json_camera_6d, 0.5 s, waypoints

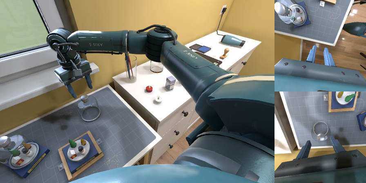R -231 -5 530, 0 72 69, -66 52 -54, 65. L -396 232 239, 0 72 69, 64 53 -55, 26. Base. Camera 530, 0 -72 -69
{"right": {"position": [-0.231, -0.005, 0.530], "rotation": [0.751, 0.457, -0.476, -0.660, 0.520, -0.542], "gripper": 0.065}, "left": {"position": [-0.396, 0.232, 0.239], "rotation": [0.769, -0.442, 0.462, 0.639, 0.533, -0.555], "gripper": 0.026}, "base": [0.000, 0.000, 0.000]}

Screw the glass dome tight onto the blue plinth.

{"right": {"position": [-0.233, 0.027, 0.558], "rotation": [0.751, 0.456, -0.477, -0.660, 0.520, -0.542], "gripper": 0.065}, "left": {"position": [-0.396, 0.233, 0.239], "rotation": [0.769, -0.441, 0.462, 0.639, 0.532, -0.555], "gripper": 0.026}, "base": [0.000, 0.000, 0.000]}
